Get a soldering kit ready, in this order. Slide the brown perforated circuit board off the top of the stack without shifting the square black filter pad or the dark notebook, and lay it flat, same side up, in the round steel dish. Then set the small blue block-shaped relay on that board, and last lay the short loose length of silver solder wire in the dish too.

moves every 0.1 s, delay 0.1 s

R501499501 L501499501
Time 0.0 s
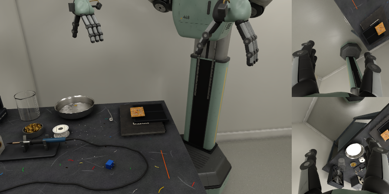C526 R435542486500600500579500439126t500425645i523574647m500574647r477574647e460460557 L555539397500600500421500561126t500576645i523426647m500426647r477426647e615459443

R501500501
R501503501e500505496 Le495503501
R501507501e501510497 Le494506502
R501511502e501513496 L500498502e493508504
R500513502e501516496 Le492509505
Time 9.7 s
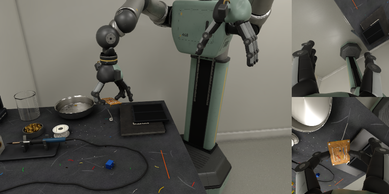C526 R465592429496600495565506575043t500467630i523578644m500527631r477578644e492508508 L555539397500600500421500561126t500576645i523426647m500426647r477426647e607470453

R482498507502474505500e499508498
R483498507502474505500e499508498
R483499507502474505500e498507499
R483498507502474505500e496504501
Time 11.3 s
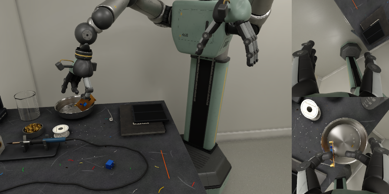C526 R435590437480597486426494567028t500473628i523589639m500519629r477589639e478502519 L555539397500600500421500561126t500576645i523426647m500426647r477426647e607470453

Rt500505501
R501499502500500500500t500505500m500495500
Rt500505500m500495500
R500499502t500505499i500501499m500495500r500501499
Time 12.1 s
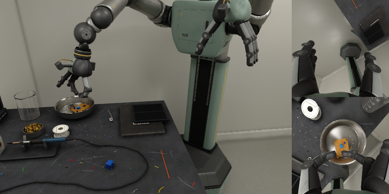C526 R435590437480597486425494566009t500482629i523603629m500509631r477603629e478502519 L555539397500600500421500561126t500576645i523426647m500426647r477426647e607470453

Rt500505500m500495500
Rt500503500m500499500
R500502502500499499500t500499500m500509500
R498506503501498498500t500494500m500513500
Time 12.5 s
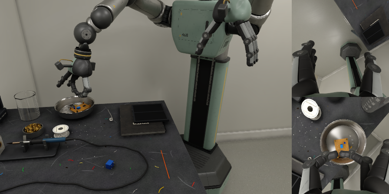C526 R435590437480597486425494566001t500486629i523603629m500505631r477603629e478502519 L555539397500600500421500561126t500576645i523426647m500426647r477426647e607470453

R497508504501498497500t500490500m500515500
R498508503501498496500t500488500m500514500
R497508504502498496500t500488500m500513500
R498508504502497497500t500488500m500512500
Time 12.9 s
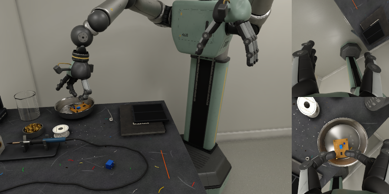C526 R434593438485598488423497564027t500477629i523603629m500522631r477603629e477507517 L555539397500600500421500561126t500576645i523426647m500426647r477426647e607470453

R498508503501497497500t500489503m500511503
R498508503501498497500
R499507503501499498500t500495503m500504503e504522491
R500506502e505519492
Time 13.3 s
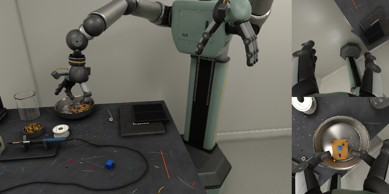C526 R432597438490599489421499561050t500466631i523603629m500534633r477603629e477514515 L555539397500600500421500561126t500576645i523426647m500426647r477426647e607470453

R500506502e504515494
R501505503e503512496
R501504503e502511496
hold
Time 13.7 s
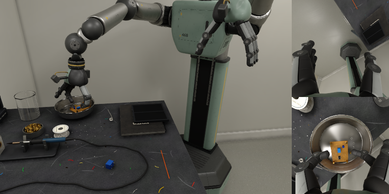C526 R432600439491599490421499561053t500464632i523603629m500535634r477603629e478518514 L555539397500600500421500561126t500576645i523426647m500426647r477426647e607470453

R501500502
hold
hold
hold
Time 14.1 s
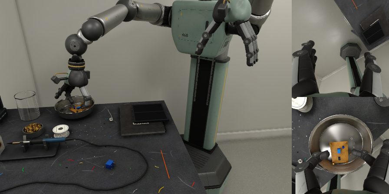C526 R432601438490599490421499561053t500464632i523603629m500535634r477603629e478518514 L555539397500600500421500561126t500576645i523426647m500426647r477426647e607470453

hold
hold
R502499503
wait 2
R501500503
R501502503
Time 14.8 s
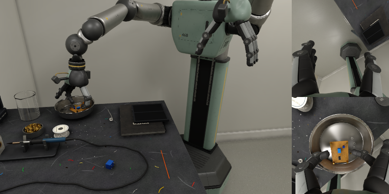C526 R432601438491599490421499561053t500464632i523603629m500535634r477603629e478518514 L555539397500600500421500561126t500576645i523426647m500426647r477426647e607470453

R501503503
R501504503
R501504503
R501504503
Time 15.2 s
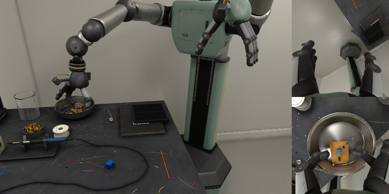C526 R433603439490599490421499561053t500464632i523603629m500535634r477603629e477519514 L555539397500600500421500561126t500576645i523426647m500426647r477426647e607470453

R501503503
R501502503
hold
hold
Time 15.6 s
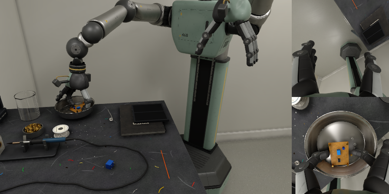C526 R432604439491599490421499561053t500464632i523603629m500535634r477603629e477519514 L555539397500600500421500561126t500576645i523426647m500426647r477426647e607470453

hold
R501501502t500503497m500497497
R501502502t500503498i500499501m500496499r500499501
R501503502t500505497i500494505m500493498r500494505
R500503503t500504498
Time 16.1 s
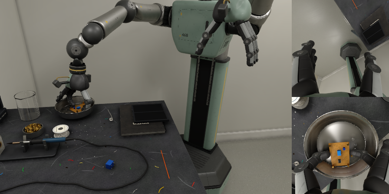C526 R433605439491599490421499561046t500467630i523601630m500531632r477601630e477520514 L555539397500600500421500561126t500576645i523426647m500426647r477426647e607470453

R500502503i500494505r500494505
Rt500504498i500494505m500496497r500494505
R501502502t500501500i500494505m500501499r500494505
Ri500496503r500497502
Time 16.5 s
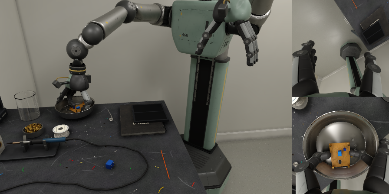C526 R432605439490599490421498561043t500468629i523597634m500529631r477595636e477520514 L555539397500600500421500561126t500576645i523426647m500426647r477426647e607470453

Ri500501499r500503498
R503502502t500499500i500502498m500501500r500504496
Ri500503497r500506495
Ri500503497
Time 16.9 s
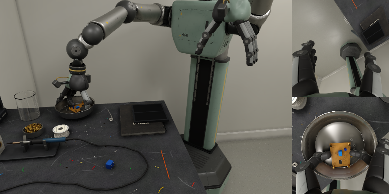C526 R432605439490599490421498561044t500468629i523598633m500530631r477596635e477520514 L555539397500600500421500561126t500576645i523426647m500426647r477426647e607470453

Rt500498500i500504497m500502500r500506495
Rt500503500i500505496m500499500r500507494
Rt500506500i500503497m500499500r500505495
Rt500507500m500499500
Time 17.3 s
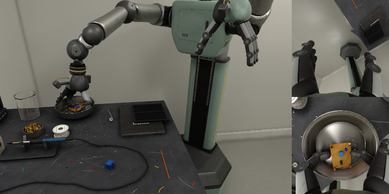C526 R432605439490599490421498561044t500469629i523602630m500531630r477602630e477520514 L555539397500600500421500561126t500576645i523426647m500426647r477426647e607470453

R501500503t500501500m500498500r500500499
Rt500502499i500497502m500494498r500497502
Rt500502499i500494505m500491498r500495504
Rt500503499i500494505r500495504
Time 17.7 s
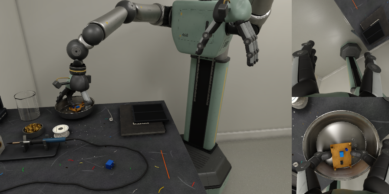C526 R432605439490599490421498561043t500470629i523600631m500531630r477600631e477520514 L555539397500600500421500561126t500576645i523426647m500426647r477426647e607470453

Ri500494505r500494505
Ri500494505m500493498r500494505
Ri500493505r500493505
Rr500493504
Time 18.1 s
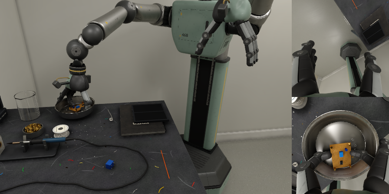C526 R432605439490599490421498561043t500470629i523596635m500531631r477593636e477520514 L555539397500600500421500561126t500576645i523426647m500426647r477426647e607470453

R502499502r500493504
Ri500493504r500493504
R502498501
R501496502i500493504r500495503
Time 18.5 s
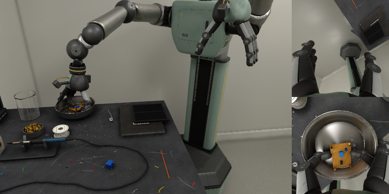C526 R432605439490599490421498561043t500470629i523591638m500531631r477586641e477520514 L555539397500600500421500561126t500576645i523426647m500426647r477426647e607470453

R502494502i500493504r500495503
R501493502
R501493502i500494503r500495503
R501494503
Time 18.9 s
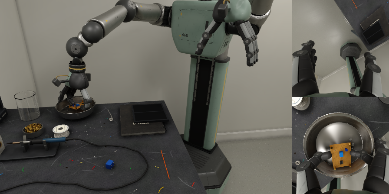C526 R432602439491599490421499561043t500470629i523585641m500531631r477581643e477519514 L555539397500600500421500561126t500576645i523426647m500426647r477426647e607470453

R501496503i500496503
hold
Ri500496502
R501499502
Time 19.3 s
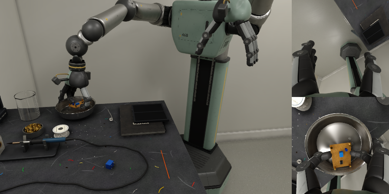C526 R432602439490599490421499561043t500470629i523581644m500531631r477579645e477518514 L555539397500600500421500561126t500576645i523426647m500426647r477426647e607470453

hold
hold
hold
hold
hold
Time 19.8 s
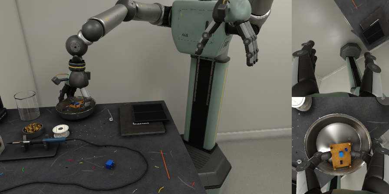C526 R432601439491599490421499561043t500470629i523579644m500531631r477578645e478518514 L555539397500600500421500561126t500576645i523426647m500426647r477426647e607470453

hold
R501498503 L499500502500500501500
R500494504 L493502503501501504500t500496500i500504500m500504500r500504500
R498490505 L485505505502503507500t500493500i500507500m500507500r500507500e506504496
R498488505 L480508507503504510500t500490500i500510500m500510500r500510500e509506493
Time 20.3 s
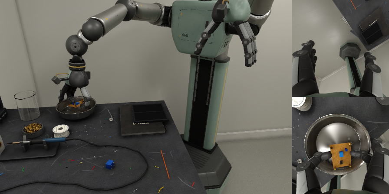C526 R432600439491599490421499561043t500470629i523579644m500531631r477578645e477517515 L553540397496600501421497562126t500574645i523428647m500428647r477428647e609471452

R499487505 L478508508504504512500t500489500i500510500m500510500r500510500e512511488
R501485505499500500500 L478508507503504512500t500491500i500511500m500511500r500511500e512514485
R503481505498500501500e493491507 L477508506503504512500t500492500i500511500m500511500r500511500e511517484
R505479505497500501500 L477508507504504512500t500494500i500511500m500511500r500511500e509520483
